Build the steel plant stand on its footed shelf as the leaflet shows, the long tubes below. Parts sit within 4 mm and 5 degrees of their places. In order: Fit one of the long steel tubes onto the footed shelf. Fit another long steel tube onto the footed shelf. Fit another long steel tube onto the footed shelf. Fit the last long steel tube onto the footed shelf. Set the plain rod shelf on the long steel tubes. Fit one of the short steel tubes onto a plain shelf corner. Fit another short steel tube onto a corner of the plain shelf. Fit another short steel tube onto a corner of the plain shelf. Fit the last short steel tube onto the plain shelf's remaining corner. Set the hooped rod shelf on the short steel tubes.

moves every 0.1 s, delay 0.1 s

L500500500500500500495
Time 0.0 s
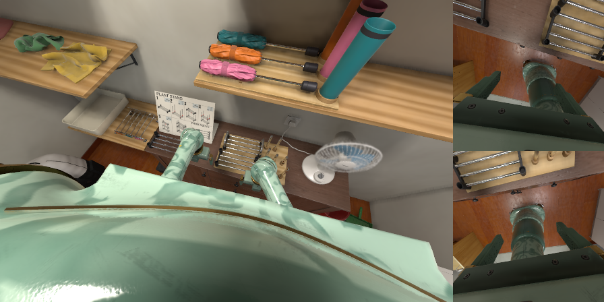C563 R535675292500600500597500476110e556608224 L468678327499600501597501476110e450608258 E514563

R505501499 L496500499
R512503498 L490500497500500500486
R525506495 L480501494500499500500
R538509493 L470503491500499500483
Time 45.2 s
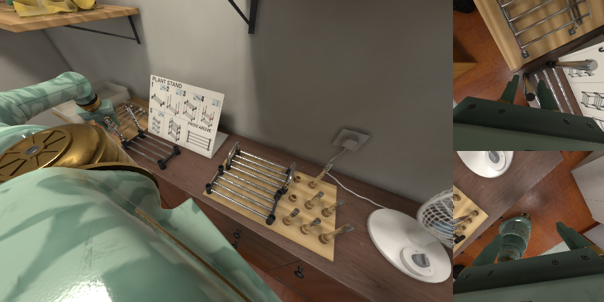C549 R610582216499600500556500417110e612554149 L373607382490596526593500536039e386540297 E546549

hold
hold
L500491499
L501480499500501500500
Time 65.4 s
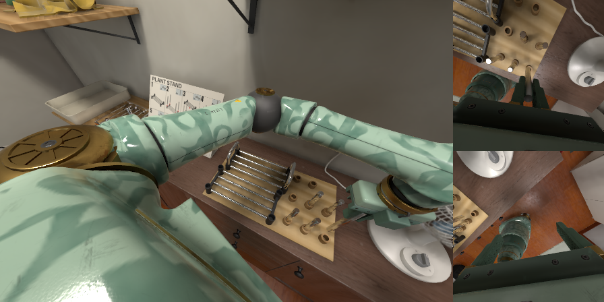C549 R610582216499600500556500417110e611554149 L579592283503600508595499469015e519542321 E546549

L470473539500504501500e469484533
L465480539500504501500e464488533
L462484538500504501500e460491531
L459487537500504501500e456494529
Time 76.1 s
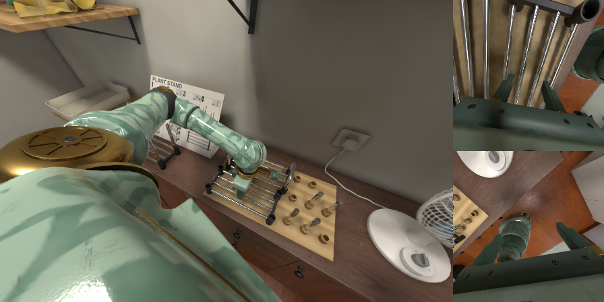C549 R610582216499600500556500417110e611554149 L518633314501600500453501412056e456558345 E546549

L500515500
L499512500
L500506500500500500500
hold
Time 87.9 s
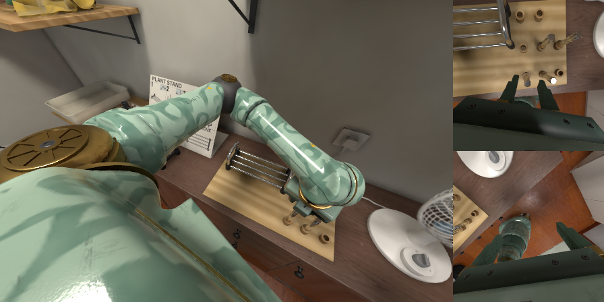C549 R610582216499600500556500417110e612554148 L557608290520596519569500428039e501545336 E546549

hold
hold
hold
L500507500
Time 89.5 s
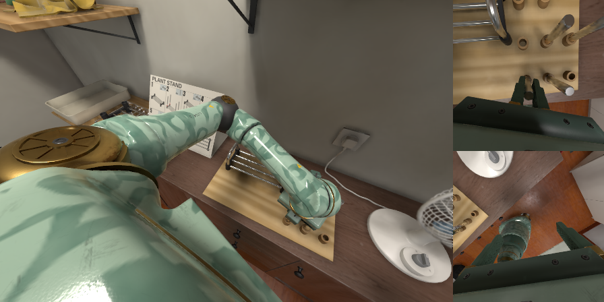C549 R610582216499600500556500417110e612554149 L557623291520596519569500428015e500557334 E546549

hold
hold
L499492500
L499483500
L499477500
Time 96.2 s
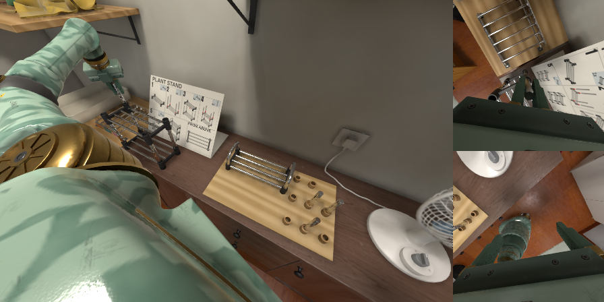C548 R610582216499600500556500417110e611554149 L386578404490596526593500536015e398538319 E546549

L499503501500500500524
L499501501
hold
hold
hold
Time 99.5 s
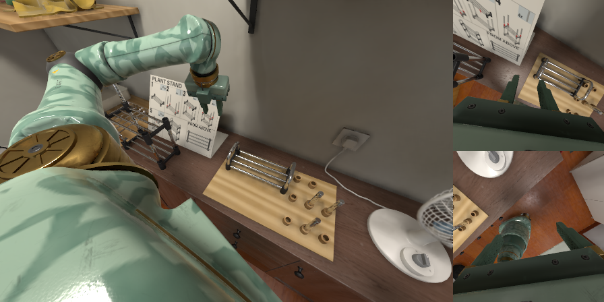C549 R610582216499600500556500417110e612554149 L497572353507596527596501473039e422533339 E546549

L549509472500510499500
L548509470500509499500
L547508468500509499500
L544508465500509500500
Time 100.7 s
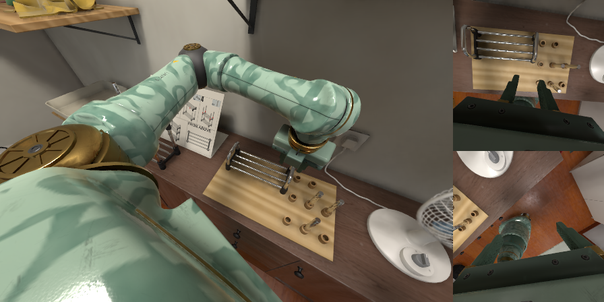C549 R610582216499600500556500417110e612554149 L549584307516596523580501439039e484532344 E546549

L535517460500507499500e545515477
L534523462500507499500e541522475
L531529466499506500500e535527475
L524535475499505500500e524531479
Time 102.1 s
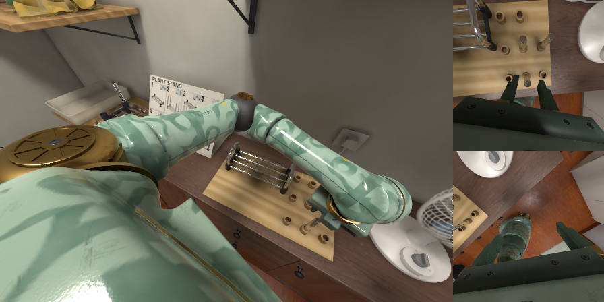C549 R610582216499600500556500417110e611554149 L570608284520596519569500428039e511553327 E546549

L500525500
L499531500500500500497
L499528499
L500519500
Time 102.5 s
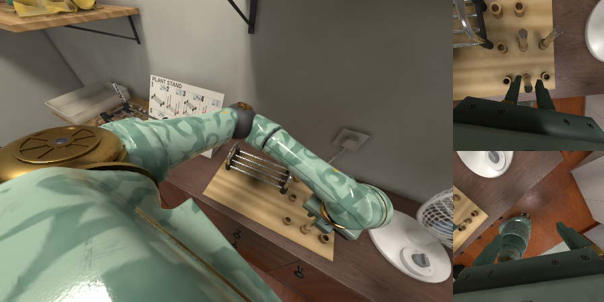C549 R610582216499600500556500417110e611554149 L570620284520596519569500428030e510560325 E546549

L500509500
L499503500
hold
L500499500500500500470
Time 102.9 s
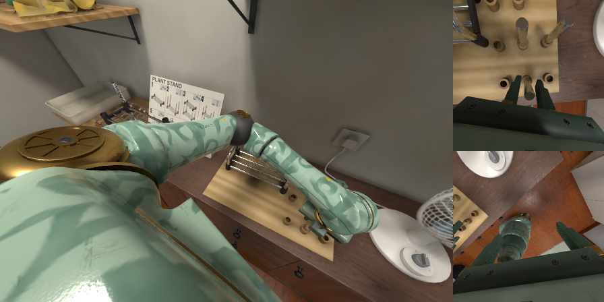C549 R610582216499600500556500417110e611554149 L570623283520596519569500428030e509562324 E546549

L500499500
hold
hold
hold
hold
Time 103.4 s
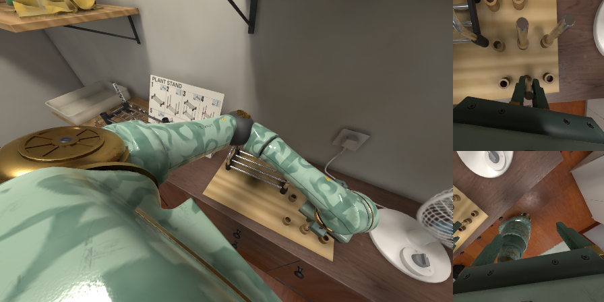C549 R610582216499600500556500417110e611554149 L570623284520596519569500428015e509562324 E546549

L500491500
L500482500
L499476501500499500500
L497473502
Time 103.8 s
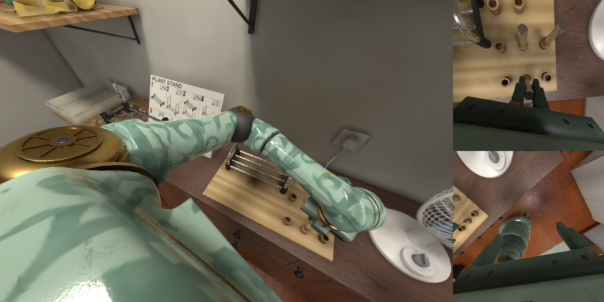C549 R610582216499600500556500417110e611554149 L570617284520596519570500428015e510558326 E546549

L491467509500497500500
L485461517500496500500
L478462527500495500500e478473523
L472467535500494501500e469476526
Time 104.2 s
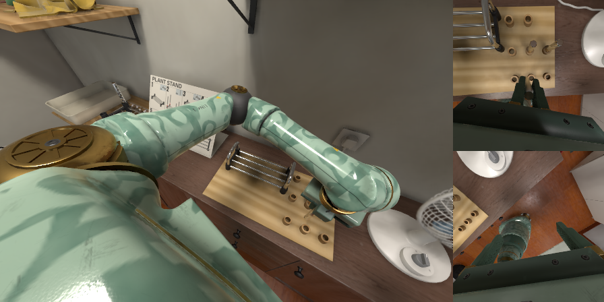C549 R610582216499600500556500417110e611554149 L564602291520596520573499432015e505547333 E546549

L469472539500493501500e462480526
L468476541500493501500
L467480542500492501500
L465483542500492501500
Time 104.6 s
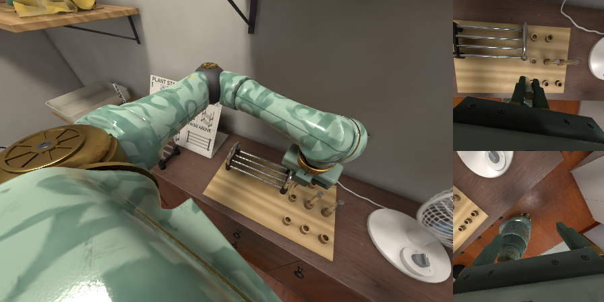C549 R610582216499600500556500417110e611554149 L551591308517596522580500440015e487539343 E546549

L464484542500492500500
L462485542501492500500
L461485541501491501500
L460486540500491501500e446496503
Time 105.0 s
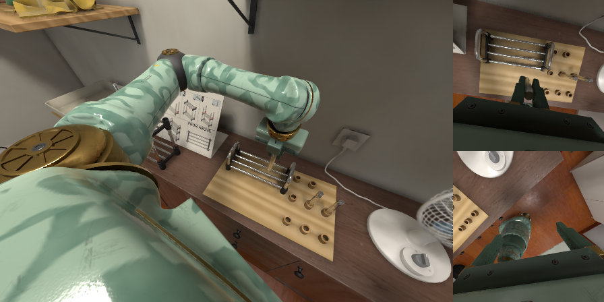C549 R610582216499600500556500417110e612554149 L535585326514596524587500450015e464534348 E546549

L459487538500491501500e447499499
L457488537500491501500
L455488534500491500500
L453488532500491500500
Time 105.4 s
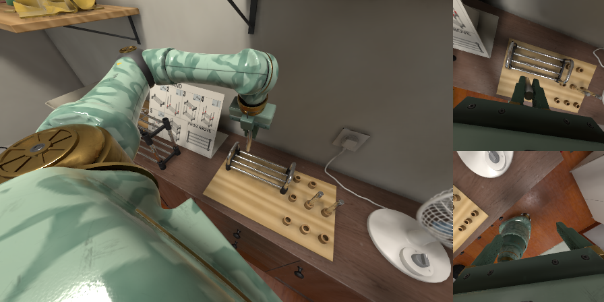C549 R610582216499600500556500417110e611554149 L517579341511596525592499461015e441533346 E546549

L451488530501490501500
L450489528501490501500
L449489525500491501500
L448489522500491500500
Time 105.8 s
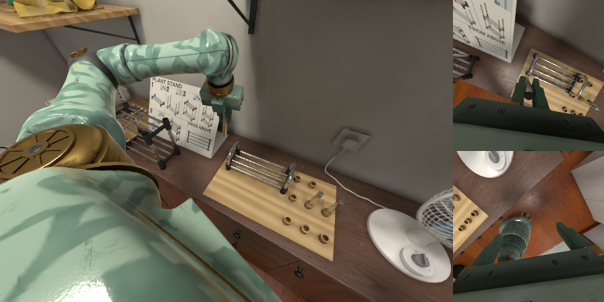C549 R610582216499600500556500417110e611554149 L496574353507596527597500474015e421533338 E546549

L446489519500490500500
L445490516500490501500
L445489514500490501500
L445490512500490501500
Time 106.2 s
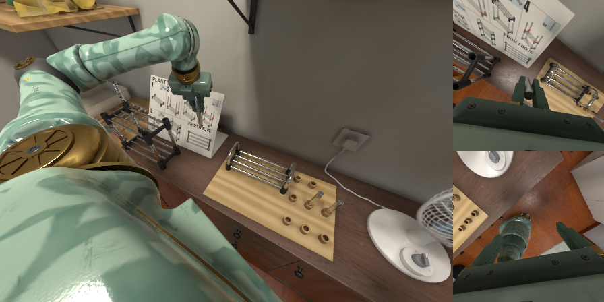C549 R610582216499600500556500417110e612554149 L473570361504596527599499489015e404534325 E546549

L444490510500491501500e472507468
L444491508500491500500e475510467
L443491508500491500500
L443491507500491501500
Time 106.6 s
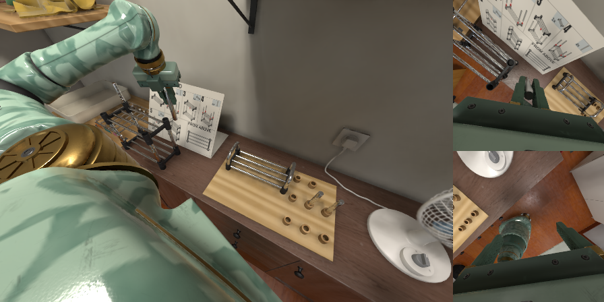C549 R610582216499600500556500417110e612554149 L449566364500596527600499502015e393537310 E546549

L444491506500491501500e485504472
L444491505501491501500e489507476
L443491505501492501500e491507478
L443492506500492501500e493505482
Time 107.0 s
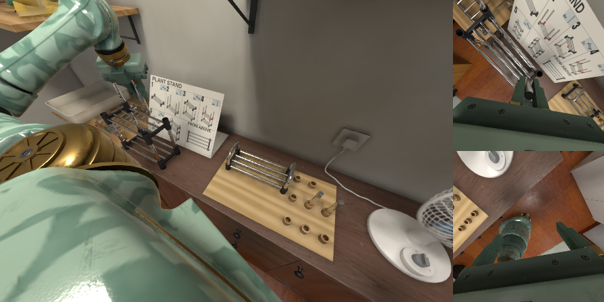C549 R610582216499600500556500417110e612554149 L428562367497596528599499513015e388539302 E546549

L443492507500492501500e495504486
L444492508500492501500e497504491
L444493510500493501500e500504499
L445494513500493501500e502504505
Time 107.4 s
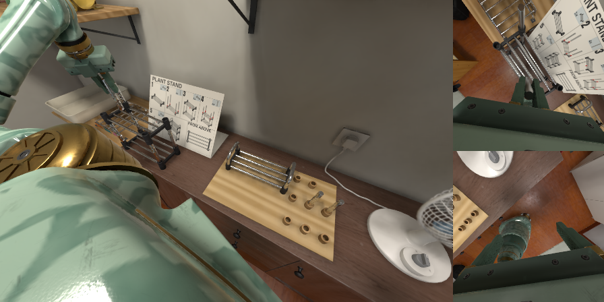C549 R610582216499600500556500417110e612554149 L400559370493596526597500525015e386541295 E546549

L446495517501494501500e504502511
L448497520501494501500e507503518
L456502520501495501500e508505521
L466507519501496501500e510504520
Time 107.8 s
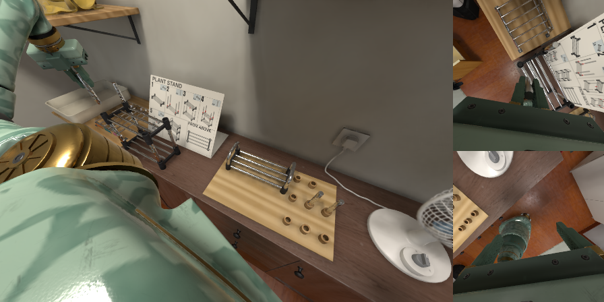C549 R610582216499600500556500417110e612554149 L379558378492596526594499533015e388543302 E546549

L480510514
L492511507500498501500
L499507502500499501500
hold
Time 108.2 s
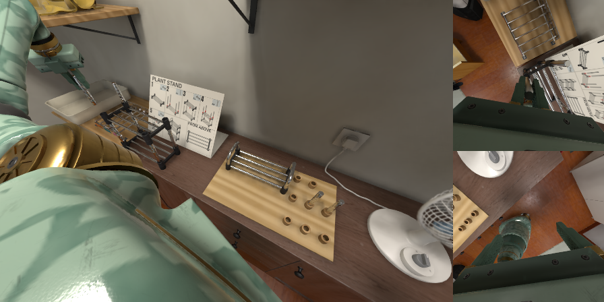C549 R610582216499600500556500417110e612554149 L373562381490596526593500536015e390544305 E546549

hold
hold
hold
L500507501
L500515501
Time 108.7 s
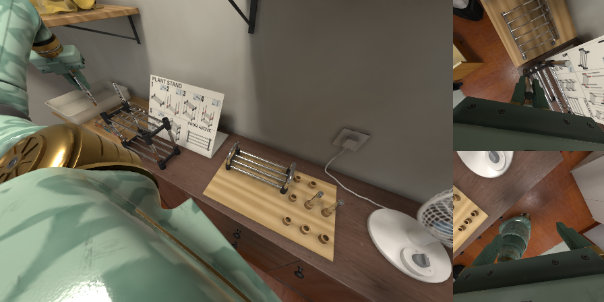C549 R610582216499600500556500417110e612554149 L373564381490596526593500536015e390544304 E546549

L500520501
L500522501e500512495
L501519500e500511495
L500515500e500508496
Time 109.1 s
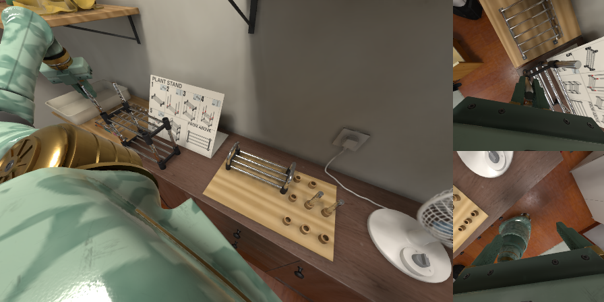C549 R610582216499600500556500417110e612554149 L374573382490596526593500536015e390549302 E546549

L499512499e500506497
L500511500e500505497
L500511500e500505497
L500510500e501507497
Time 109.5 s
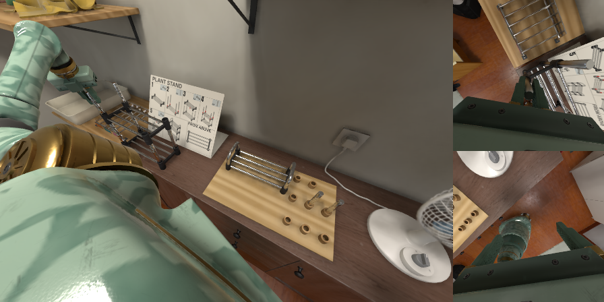C549 R610582216499600500556500417110e612554149 L373578382490596526593500536015e390551301 E546549

L500506499e500504497
hold
hold
hold
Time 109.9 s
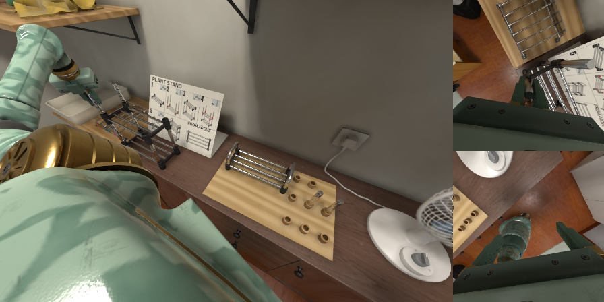C548 R610582216499600500556500417110e611554149 L373578382490596526593500536015e389551301 E546549

hold
hold
hold
hold
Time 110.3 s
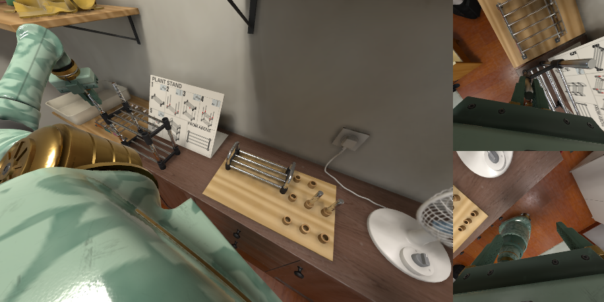C548 R610582216499600500556500417110e611554149 L373578382490596526593500536015e389551301 E546549

L498504501500500500524
L498503501
hold
hold
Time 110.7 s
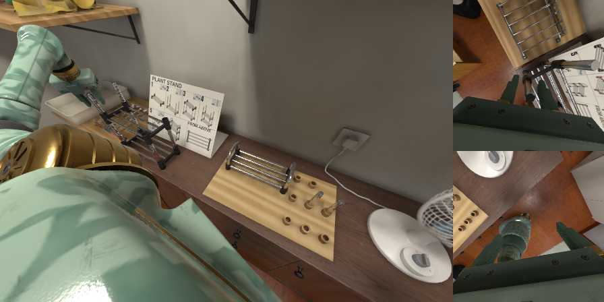C549 R610581216499600500556500417110e612554148 L373579382490596526593500536039e390552301 E546549

L501498499
hold
hold
hold
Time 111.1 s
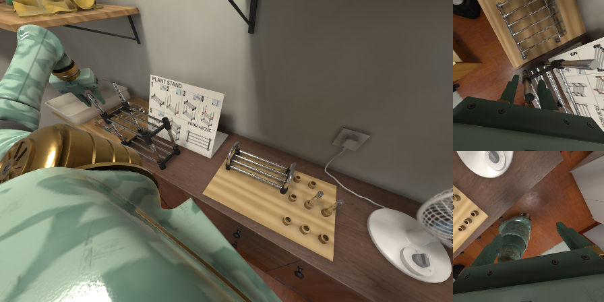C549 R610582216499600500556500417110e612554148 L373579382490596526593500536039e390552301 E546549

hold
hold
hold
hold
L501488499
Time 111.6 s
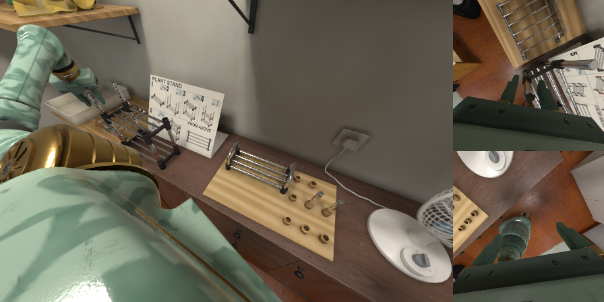C549 R610582216499600500556500417110e612554149 L373579382490596526593500536039e390552301 E546549

L503476498500501500500
L509465495499502500500
L516459493499502500500e499482506
L528462489499503500500e497484500
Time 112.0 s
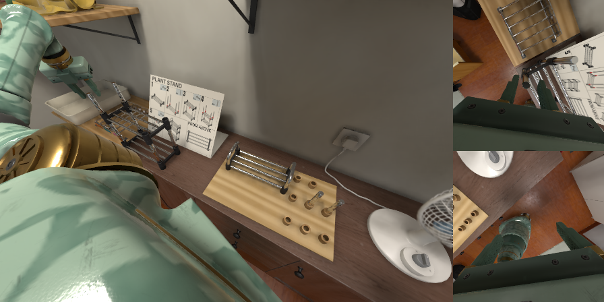C549 R610582216499600500556500417110e612554149 L377565380491596526594500534039e389545302 E546549

L539471485499503500500e496483492
L547482481498503500500e494484489
L552492480498504499500e495487490
L554499482498504499500e496490491
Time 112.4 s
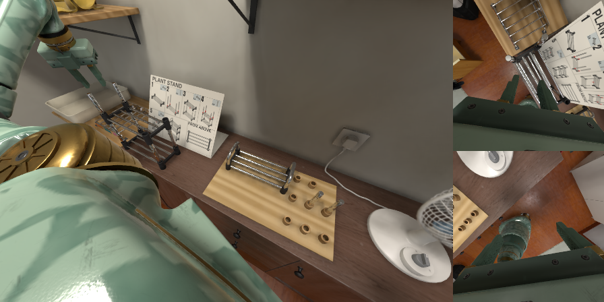C549 R610582216499600500556500417110e612554149 L396556373491596525596501529039e387539298 E546549

L554505483498504499500e499492498
L555508484498505499500e500494501
L555509484498505499500e502494506
L554510485498504499500e505492512
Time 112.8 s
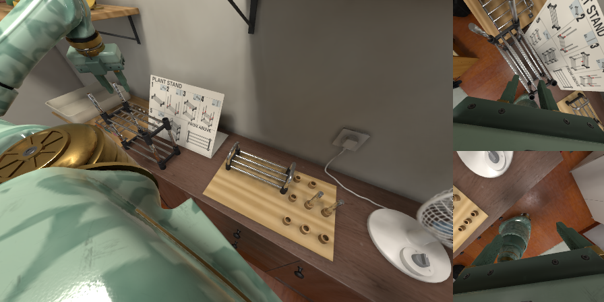C549 R610582216499600500556500417110e612554149 L417559367493597524597502523039e386537298 E546549

L555511487498504499500e508492518
L556511488498505499500e510494522
L555511488498505499500e513496526
L555512488498505499500
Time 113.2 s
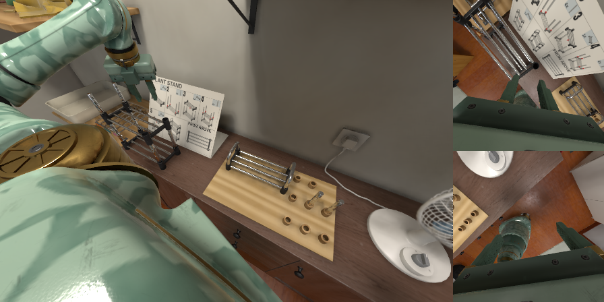C549 R610582216499600500556500417110e612554149 L440563361494597522599502517039e389534305 E546549

L555512487498505499500
L555512487498505499500
L555511487498506499500
L555511486498506499500
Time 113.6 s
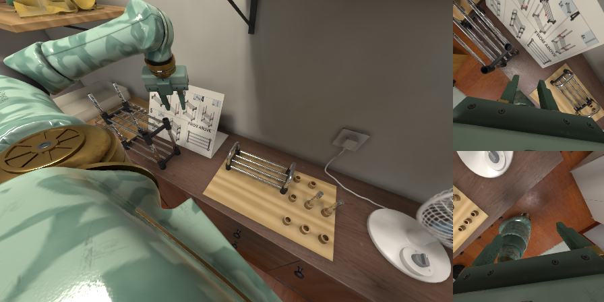C549 R610582216499600500556500417110e612554149 L466569355496598520600502508039e402532323 E546549

L554510485498505499500
L553510484498505500500
L553510483498505500500
L553509482498505499500e549506528
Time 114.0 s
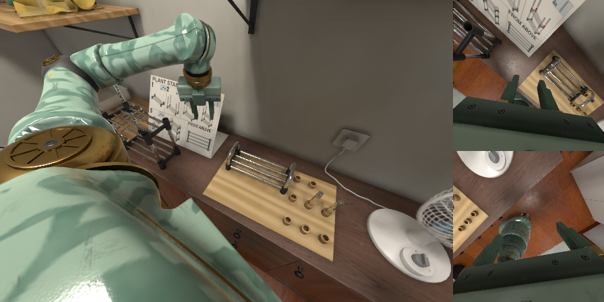C549 R610582216499600500556500417110e612554149 L490573349498599517600502501039e420535338 E546549

L552508480499505499500e550502523
L552508479499506499500e553503519
L552508478498505499500
L551508477498505499500
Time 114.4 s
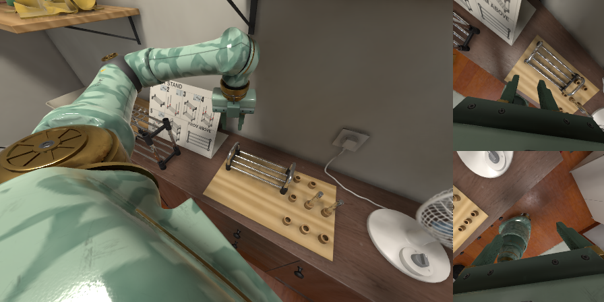C549 R611582216499600500556500417110e612554149 L512578340499599515600502493039e444537347 E546549

L551507477499505499500
L550508476499505499500
L549508475499505499500e555508498
L549508475498505499500e554509494
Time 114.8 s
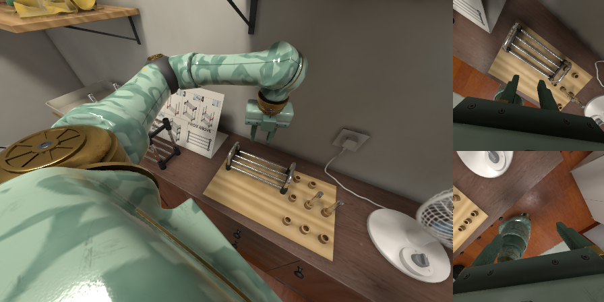C549 R610582216499600500556500417110e612554149 L534581329500599513599502486039e467539348 E546549

L549509475498504499500e552509490
L549510474499504499500e551509486
L548511473499504499500e549511482
L547513474499504499500e546513479
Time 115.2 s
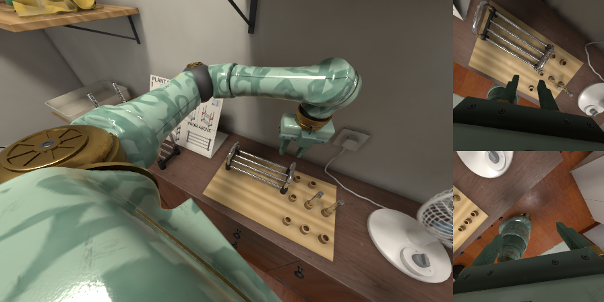C549 R610582216499600500556500417110e612554149 L555585318501599511598501480039e490542342 E546549

L546516474499504499500e544516475
L544523475499504499500
L541528478499504499500
L531534483499503499500
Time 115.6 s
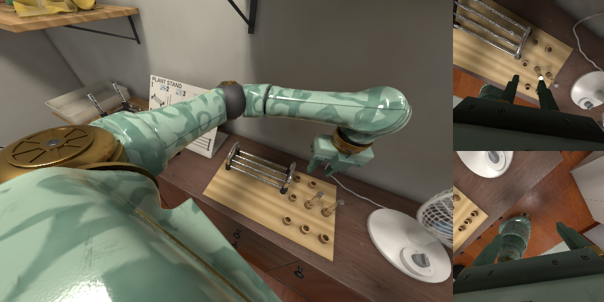C549 R610582216499600500556500417110e611554149 L574594307501600509597501474039e508550330 E546549

L521537488499502499500
L510531495
L503521499500501499500
L500510501
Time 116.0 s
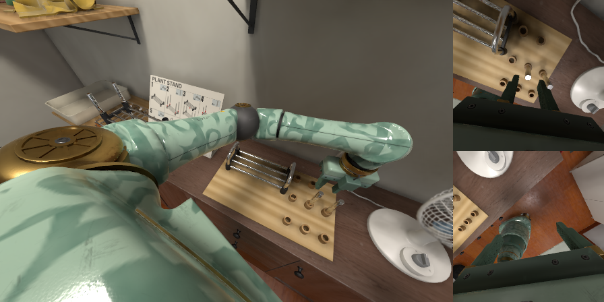C549 R610582216499600500556500417110e611554149 L580607303501600508596501472039e512558324 E546549

L500503501
hold
hold
hold
L499507500
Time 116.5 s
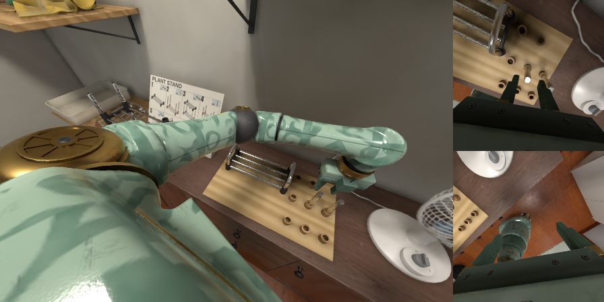C549 R610582216499600500556500417110e611554149 L580608304502600508596500472039e511559324 E546549

L499516500500500500494
L499526500e497519494
L500531500500500499497e496522492
L500527500e497518493
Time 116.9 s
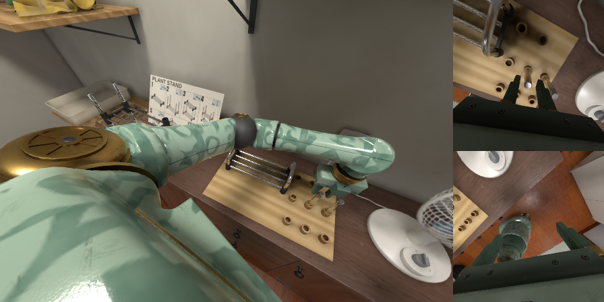C549 R610582216499600500556500417110e611554149 L580618304502600508596500472030e510566321 E546549

L499519500
L499510500
hold
hold
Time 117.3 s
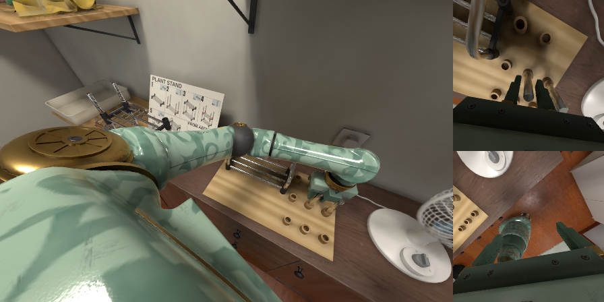C549 R610582216499600500556500417110e611554149 L580624304502600508596500472030e509569320 E546549

L500499500501500500470
hold
L500499500500500500500
hold
